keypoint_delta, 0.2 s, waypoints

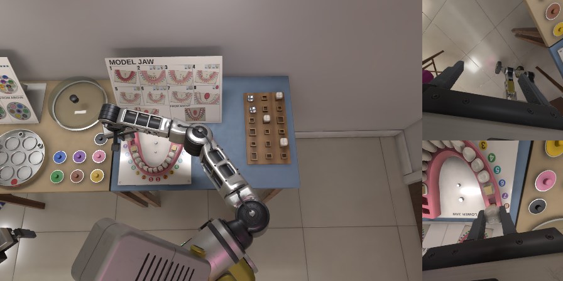R -330 1102 390, 0 100 0, -97 0 -26, 28. L -591 948 -10, 0 100 0, 79 0 61, 110. Base. Camera 1207, -1 95 32, 100 1 0

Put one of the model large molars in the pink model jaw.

R500512501490500497510500503 B500500500
